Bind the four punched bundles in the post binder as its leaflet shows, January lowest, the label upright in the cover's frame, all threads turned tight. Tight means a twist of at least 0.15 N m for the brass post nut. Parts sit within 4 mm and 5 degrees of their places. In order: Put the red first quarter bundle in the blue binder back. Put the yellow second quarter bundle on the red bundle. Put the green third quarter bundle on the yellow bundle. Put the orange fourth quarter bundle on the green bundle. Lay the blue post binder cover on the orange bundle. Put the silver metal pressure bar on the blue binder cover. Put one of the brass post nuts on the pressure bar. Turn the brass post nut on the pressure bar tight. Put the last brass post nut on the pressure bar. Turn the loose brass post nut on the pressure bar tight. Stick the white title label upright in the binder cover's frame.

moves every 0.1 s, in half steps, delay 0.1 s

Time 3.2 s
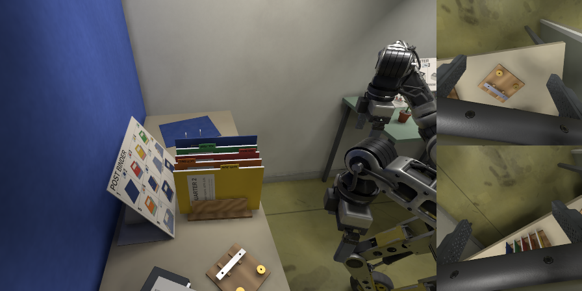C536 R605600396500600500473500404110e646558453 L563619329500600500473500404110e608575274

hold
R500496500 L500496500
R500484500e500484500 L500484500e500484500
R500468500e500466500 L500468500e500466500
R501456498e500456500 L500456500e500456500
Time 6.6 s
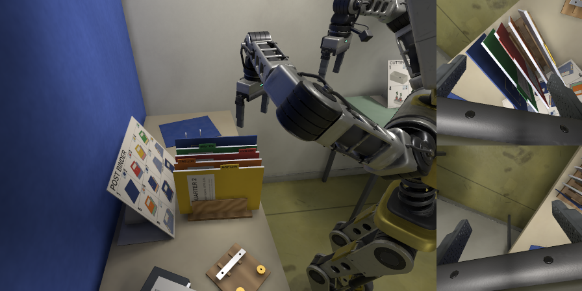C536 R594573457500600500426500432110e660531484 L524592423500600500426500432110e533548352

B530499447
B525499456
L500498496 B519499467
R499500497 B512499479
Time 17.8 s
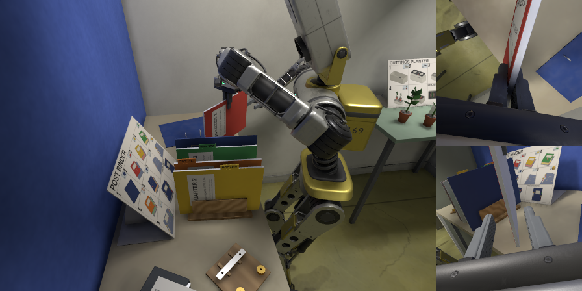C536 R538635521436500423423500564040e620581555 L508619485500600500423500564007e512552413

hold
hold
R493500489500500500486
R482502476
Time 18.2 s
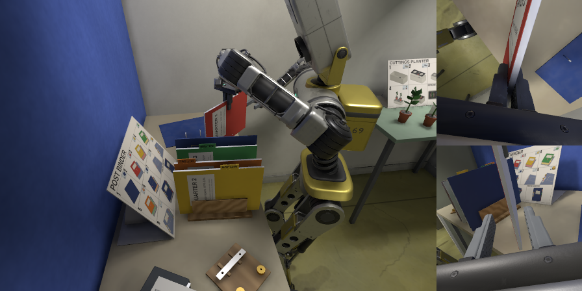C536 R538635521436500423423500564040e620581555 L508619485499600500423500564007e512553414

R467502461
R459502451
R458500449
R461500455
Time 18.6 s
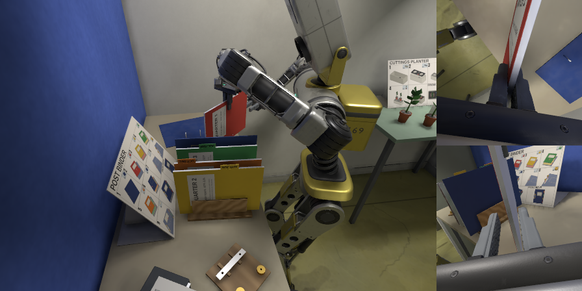C536 R530635512436500423423500564026e614584558 L508619485499600500423500564007e512553414

R471500465
R481500478
R493498489
R499500497
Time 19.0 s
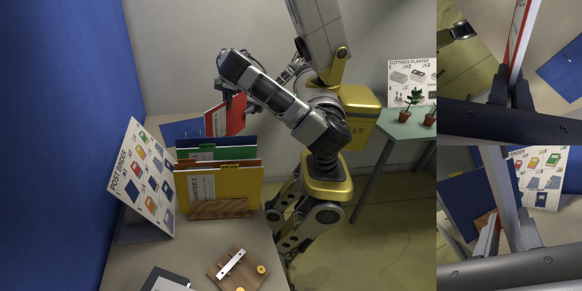C536 R525635505436500423423500564026e611585559 L508619485499600500423500564007e512553414

hold
R500500500500500500474
hold
hold
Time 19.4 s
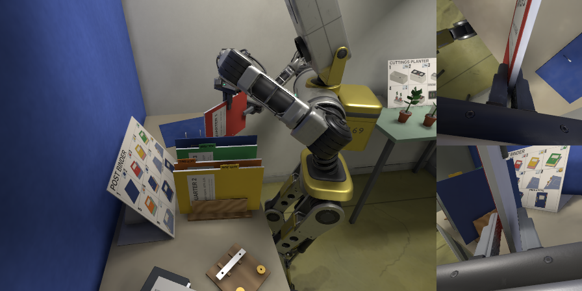C536 R525635505436500423423500564006e611585559 L508619485499600500423500564007e512553414

R500500500
hold
hold
L500500500500500500519
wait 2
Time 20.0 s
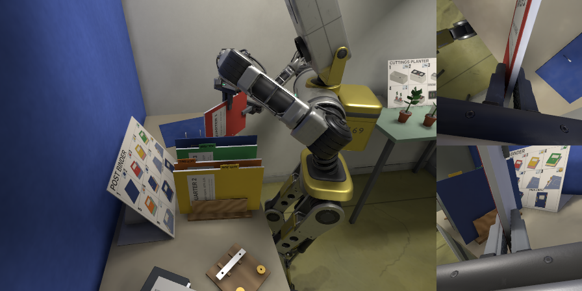C536 R525636505436501423423500564007e611585559 L508619485500600500423500564026e512553414

hold
L501492498
L501478498
L500454500
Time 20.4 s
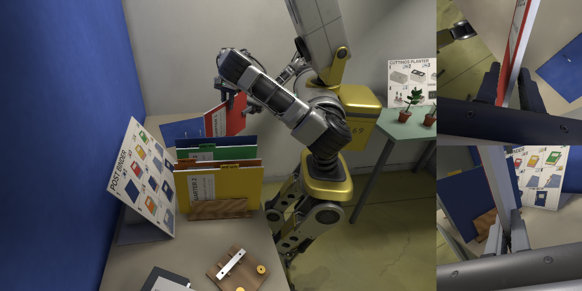C536 R525636505436501423423500564007e611585559 L508618485499600499423500564026e512552414

L497430501502504501500e515470494
R494500506494500499500 L491422500505512507540
R487504515488502493500 L480430498507522516540
R472512533481506485500 L468448500508530523526
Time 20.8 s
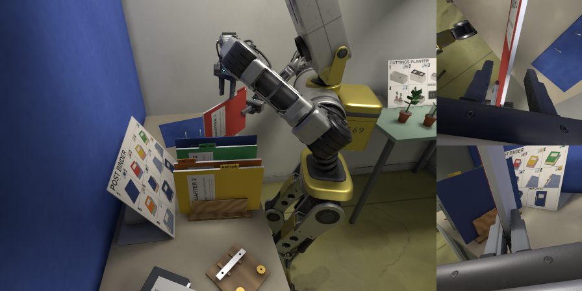C536 R523636507436500423423505564007e609586559 L506602485494600503429493570066e515545411

R456518553470510476500 L459464504508536527500
R445524565462512469500 L454476508508540530500
R440528569459514467500 L451482514507542532500e500488484
R439530571457514466500 L448488519505542532500e501492489
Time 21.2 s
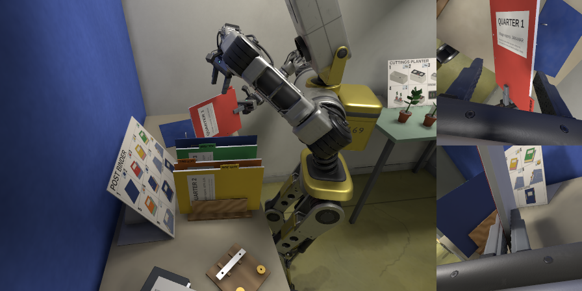C536 R514641518430497429432533565007e603589561 L498596486477597512452478585070e515543408

R441532572457514466500 L446494522504540534500e498498492
R441532572456516468500 L443500523504540534500e493504492
R441532572455516470500e437526497 L443504523503540536500
R441534572457516471500 L445506524501540535500
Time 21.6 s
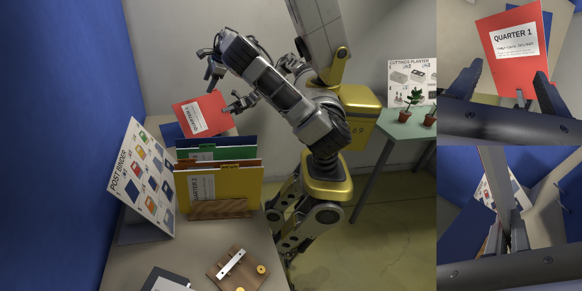C536 R499649536420495440455572553007e587596561 L484595492456586527493467594070e514542405

R439532571457518471500 L449506526502538533500
R442536570455518470500 L459506520501532526500
R443536573453518473500 L473502512501522519500
R444536571455520474500 L484500507500512512500
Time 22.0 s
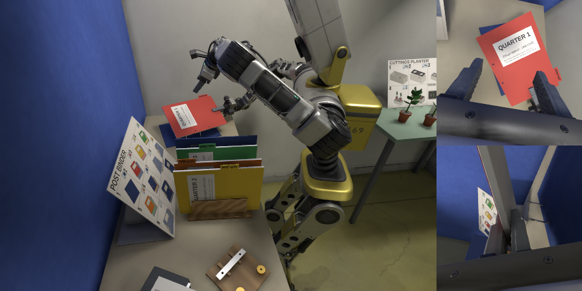C536 R486658552412496453481594529007e575603558 L475596496448576539522468592070e511545403

R445536568455522474500
R456530558461518480500
R470520541473512487500
R484510523485508494500
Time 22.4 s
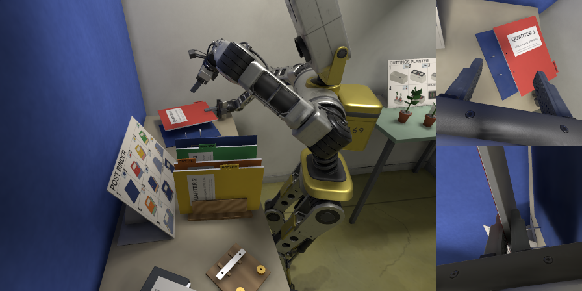C536 R477664563407500464498600504007e568610554 L474596496447575540525469592070e511545403

hold
R499498502
hold
L500500500
R503498490
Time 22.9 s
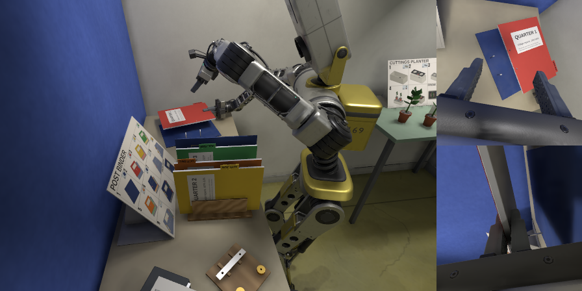C536 R475665565406501467501600501007e565612552 L474596496447575540524469592070e511545403

R508500477
R512500463
R515500453498498503500e515484511
R517500450
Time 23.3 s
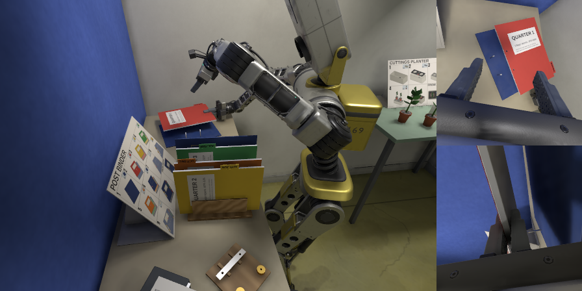C536 R477666559406501467501600500007e569609555 L474596496447575540524469592070e511545403

R516500452
R512502463501498503500
R506504481
R503506495
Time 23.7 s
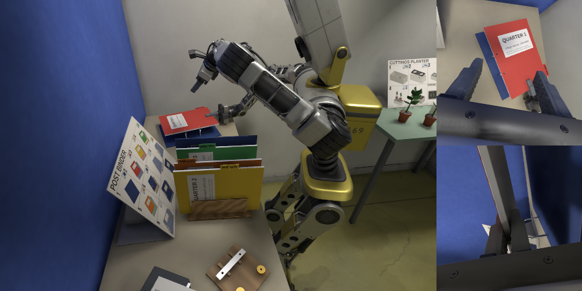C536 R480667550406501466501600501007e572607556 L474596496447575540524469592070e511545403

R501506498
R500504500
R498504499500500500500
R499506497500500496500
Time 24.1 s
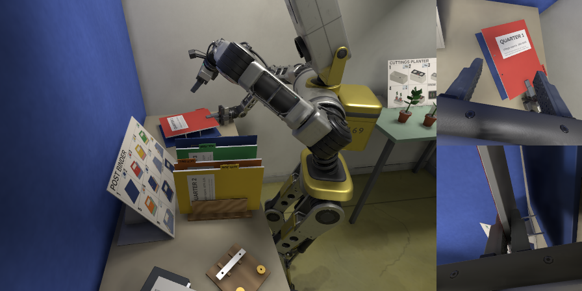C536 R480668550406501465501600501007e571608555 L474596496447575540524469592070e511545403

R501506498501500494500
R500504500504500493500
R500504500504500493500
R500504500501500494500
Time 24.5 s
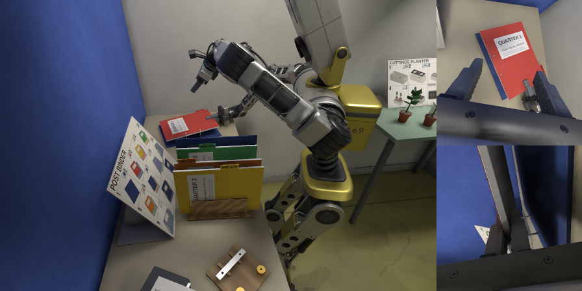C536 R480670550407509466508600504007e572606556 L474596496447575540524469592070e511545403

R500504500500500496500
R500502500501500498500
hold
hold
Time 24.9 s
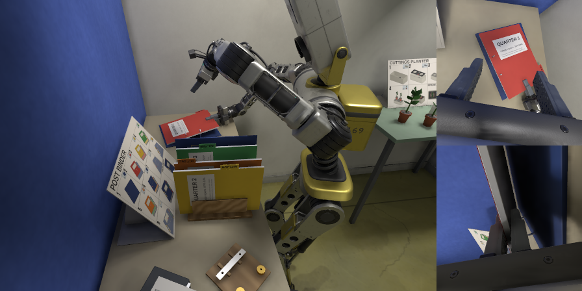C536 R480671550407514466513599505007e572605557 L474596496447575540524469592070e511545403

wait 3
R501496498
hold
hold
R500498500499500502540
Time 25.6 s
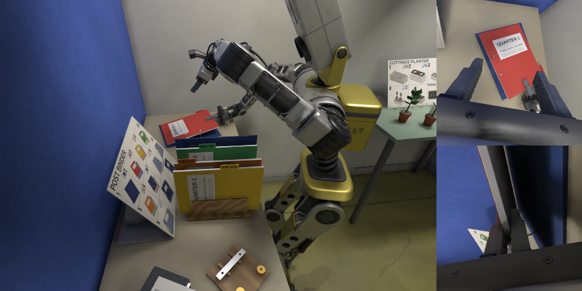C536 R480671550407514466513599505007e572605557 L474596496447575540524469592070e511545403

R500498500499500502540
R500498500499500502540
R503500499500500500520
hold
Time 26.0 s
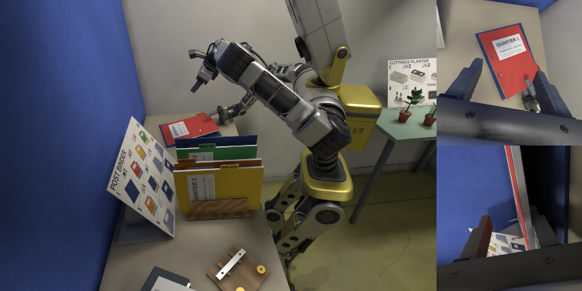C536 R480671550407513466512599505060e572605557 L474596496447575540524469592070e511545403

hold
R501500503 L501500498
R503500506 L503502486499500497500
R509500512 L505506466497498494460
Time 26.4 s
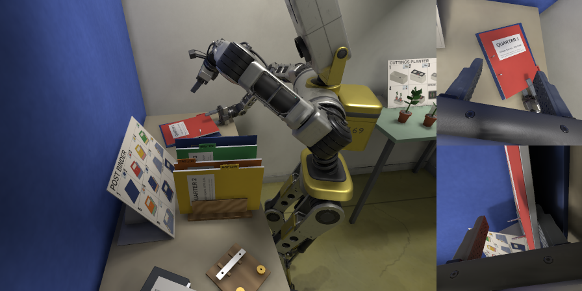C536 R480671550407513466512599505060e572605557 L474596495448576539524469592070e511545402

R520500525502500497500 L509512439493496489460e492486454
R528500536503500495500 L517516418490496485462e492484438
R533498544503498495500 L521518402488496481500e489488425
R536496541506498497480 L523520394486496480500e491494419
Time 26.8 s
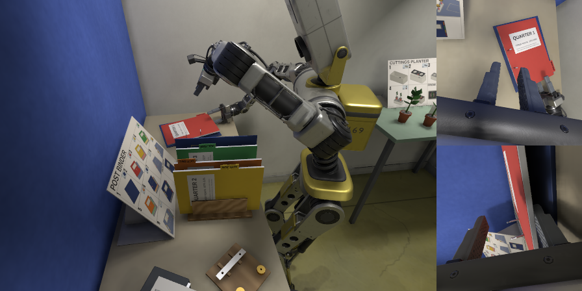C536 R485671556407516466515599506060e574604557 L477599481454582534519472594023e509543394

R539484529516494504500 L523520391487496479500e493498418
R542472510525490512500 L524520392487494479500e496502417
R545462489535484520500 L525520390486494480500e501504418
R550458473540480527500 L525520390486494480500e505508418
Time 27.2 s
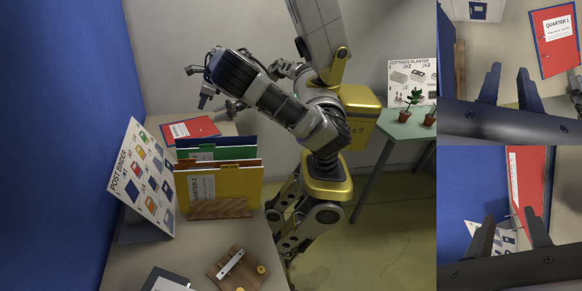C536 R495665560409515462506597525040e582599560 L483604454467592523511480597023e508543371

R551454462541478530500 L525520390488494480500e510510418
R552454456540478532500 L525520390488494480500e512514417
R554456453539478533500 L526520388488494481500e517518418
R556458449539478533500 L528520389486494480500e522522421
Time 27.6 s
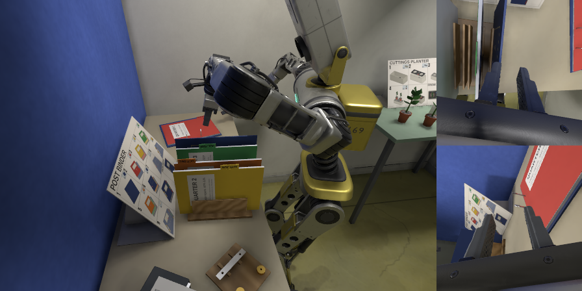C536 R507656551413507451478583551040e593593561 L489608430480597514504487599023e511546352

R556456446539478536500 L530520390486492480500e527522423
R557458445539478536500 L529520392488492481500e531526425
R557460445538480535500 L527518396489494482500e533532425
R559460444538480535500 L526516405491494483500e535532435
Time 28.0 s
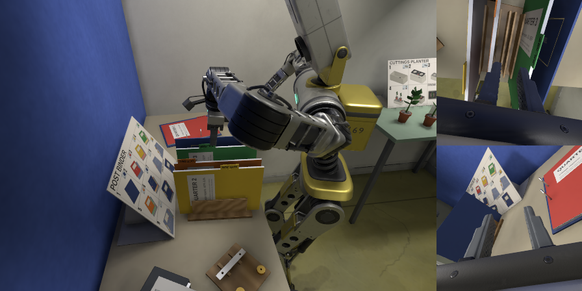C536 R518647541420502440453559566040e602590561 L494612410491599505498494600023e516550339

R559462444537480537500 L520512428491494488500
R558466446537480537500 L511508456493498492500
R556468446535480536500 L505504480
R552470449531482534500e547486483
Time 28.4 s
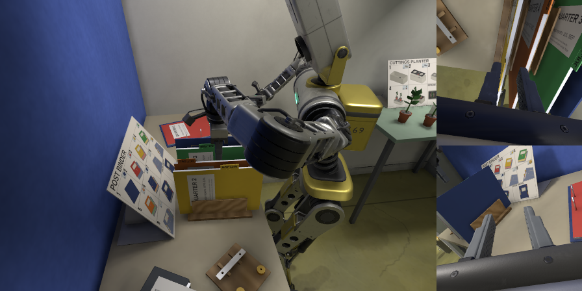C536 R532638527431500428429518568040e616583557 L498615396500600501496499600023e522556328

R541478461523486524500
R524486477514490515500
R510492490507494508500
hold
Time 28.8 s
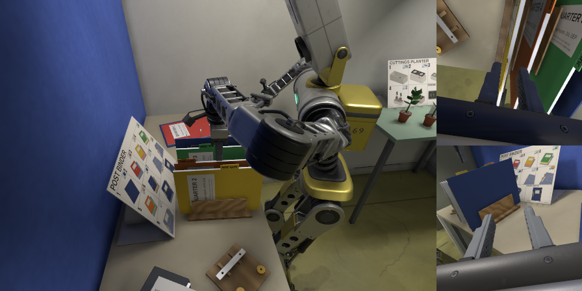C536 R538635521436500423423500564040e621582555 L498615396500600500496500600023e522556328

R500500500
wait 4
R500502500
hold
hold
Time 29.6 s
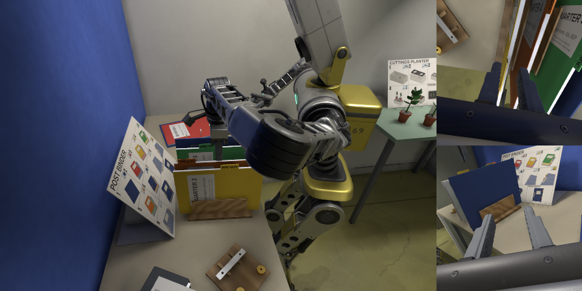C536 R538635521437500423423500563040e621582555 L498615396500600500496500600023e522556328

hold
L500512500500498500500
L498524499
L497540501
L497554501
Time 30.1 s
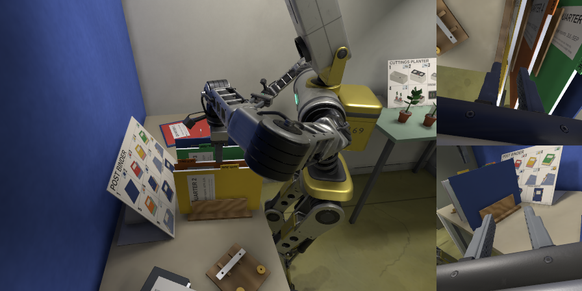C536 R538635521437500423423500563040e621582555 L498617396500600500495500600023e522557328

L500558500e488512505
L500556500
L500554500
L500552500
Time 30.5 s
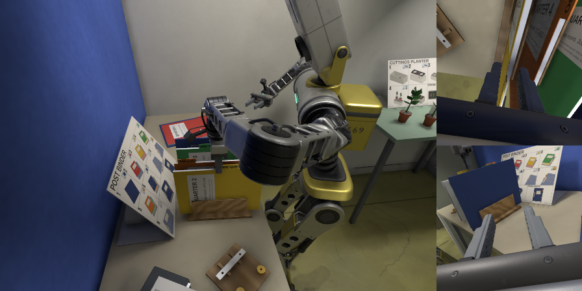C536 R538635521437500423423500563040e621581555 L498631396500600500495500600023e518562328

L500538500
L500522500
L500510500
hold
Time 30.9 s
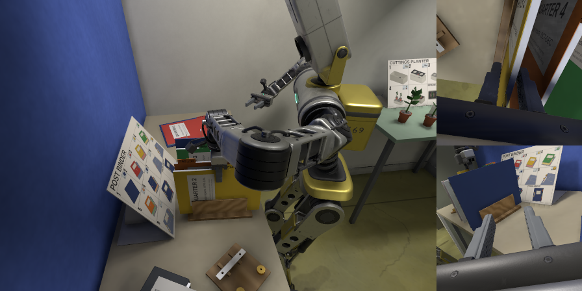C536 R538635521437500423423500563040e621581555 L498638396500600500495500600023e517564329

hold
L500498500500500500477
L500500500
hold
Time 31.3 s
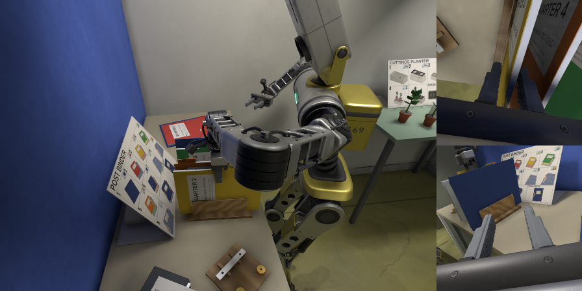C536 R538635521437500423423500563040e621581555 L498638396500600500495500600018e517564329

hold
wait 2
L500492500
L500478500
L498448499e514480496
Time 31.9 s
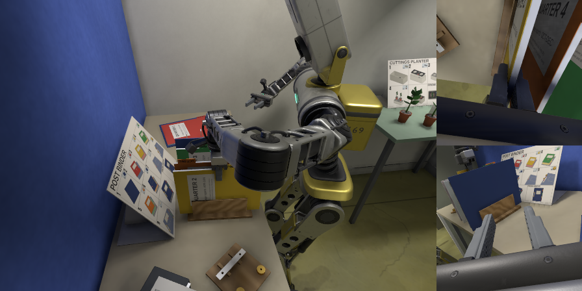C536 R538635521437500423423500563040e621582555 L498637396500600500495500600007e517564329

L498422499e520468497
L499398502e522464498
L499386502e521464500
L500384500e521462503
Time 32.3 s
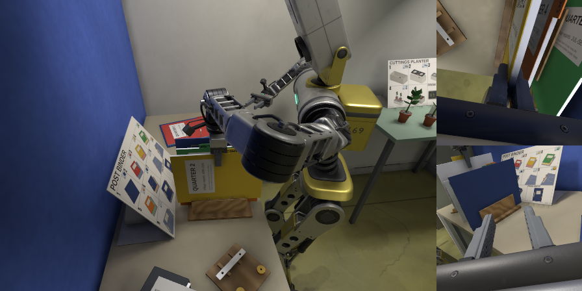C536 R538635521437500423423500563040e621582555 L498616396500600500495500600007e522556328

L500386500e519462506
L500386500e516462512
L501386503e513460517
L501390510499498502500e511458525
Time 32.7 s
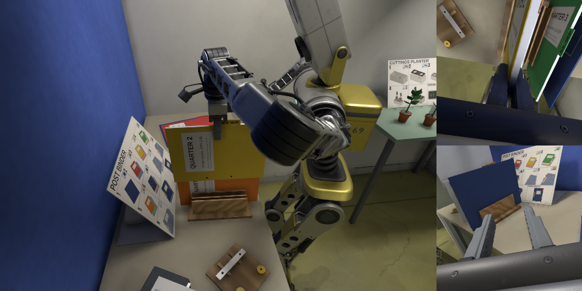C536 R538635521437500423423500563040e621582555 L498590396500600500495500600007e525548330

L499398522501494503500e505454535
L498414547502490505500e499450550
L501434572502486508500e496448564
L502456593501484510500e493450577
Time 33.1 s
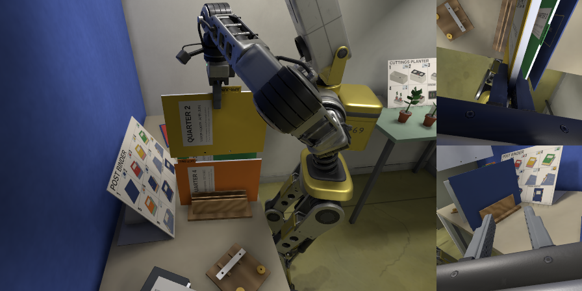C536 R538635521437500423423500563040e621582555 L498572406497600501488499599007e526537341

L503472605501482510500e493454586
L505488609502482508500e494462588
L504500610505482507500e495470589
L505514609505480507500e495478589
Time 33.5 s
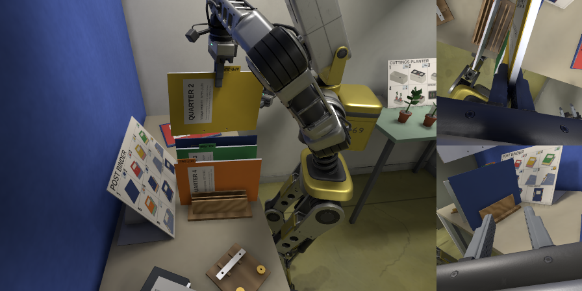C536 R538635521437500423423500563040e621582555 L499568429490600501474496596007e524528361

L507528605503480506500e497486590
L509542602502480504500e495494589
L510552595502478501500e494502588
L511562587501476498500e494510584
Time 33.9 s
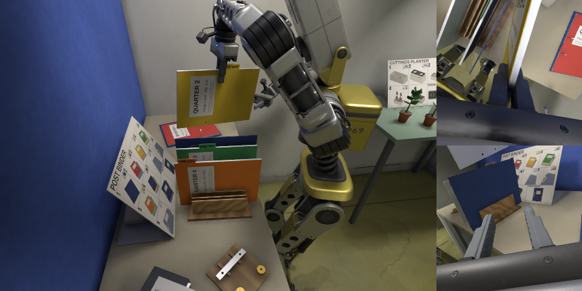C536 R538635521437500423423500563040e621582555 L501577452487599501459494591007e523526381

L512572580502474497500e493518581
L512580576503474495500e491524577
L513584570501474494500e490530575
L516588564500474491500e487538571
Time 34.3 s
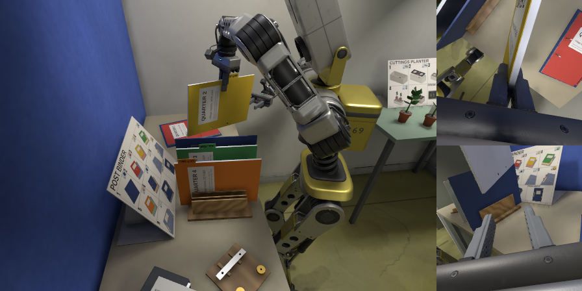C536 R538635521437500423423500563040e621582555 L504594469491600500441495581007e521532399

L517590560500474491500e478554563
L516586557502474492500e469566556
L517580551502476492500e472566549
L513560537502482492500e487546536
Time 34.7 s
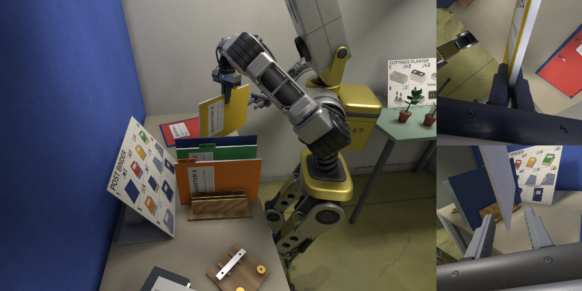C536 R538635521437500423423500563040e621582555 L507611481497600499428498569007e517541409

L508538523500488496500e498526524
L503516511501494498500e500510512
hold
hold
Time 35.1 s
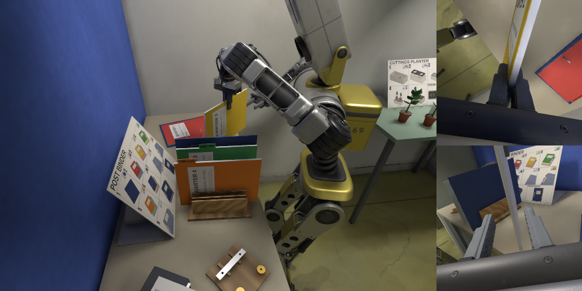C536 R538635521437500423423500563040e621582555 L508619485500600500423500563007e515548415

hold
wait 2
R492500491500500500486
R480500479
R468498463501500498500
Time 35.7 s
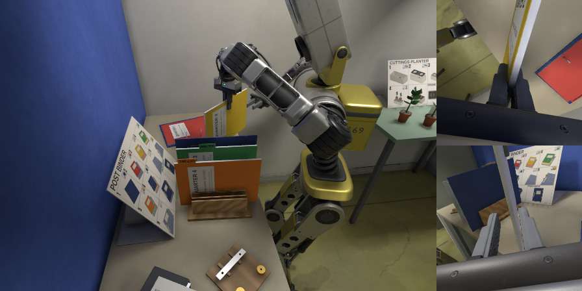C536 R536635519437500423423500563026e620582556 L508619485500600500423500563007e515548415

R459498454
R459498451
R461500455
R473500466
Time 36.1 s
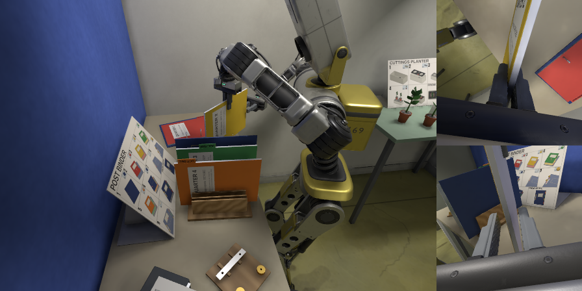C536 R528635510437501423423500563026e616584557 L508619485500600500423500563007e515548415

R484500479
R493500489
hold
hold
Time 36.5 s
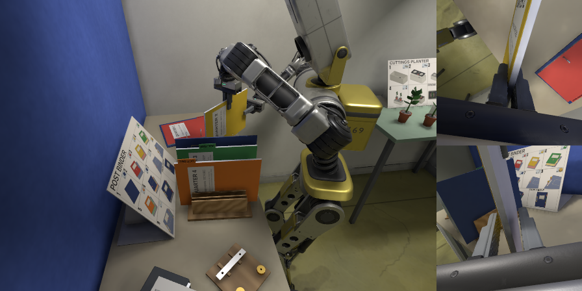C536 R525635506437501423423500563026e612585559 L508619485500600500423500563007e515548415

R502500501500500500474
R500500500
hold
hold
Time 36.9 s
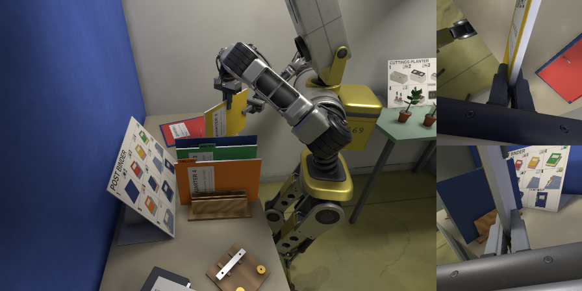C536 R525635506437500423423500563006e612585559 L508619485500600500423500563007e515548415

hold
hold
L500500500500500500519
hold
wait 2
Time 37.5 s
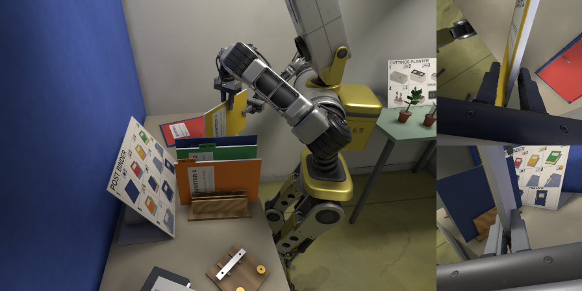C536 R525635506437502423423500563007e612585558 L508619485500600500423500563026e515548415

R498496499496500502500 L501492498
L501476498
R500496500 L500454500502502501500
L497430501501504503500e514476492
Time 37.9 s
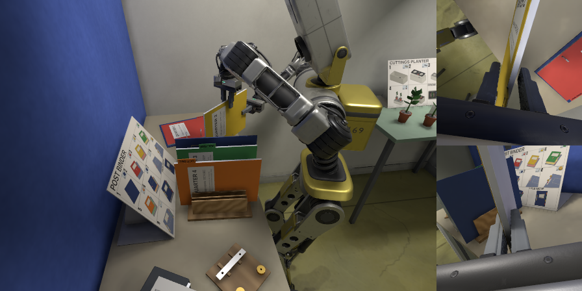C536 R525635506437502423423500563007e612585559 L508614485500600500423499564026e516547414

R497498505494502499500 L489422499503512506540e517468487
R488504514490504494500 L478430499508522514540e512468479
R473512531480506486500 L468448500511530522533e506474473
R457518547468508475500 L457464503510538526500e502482476
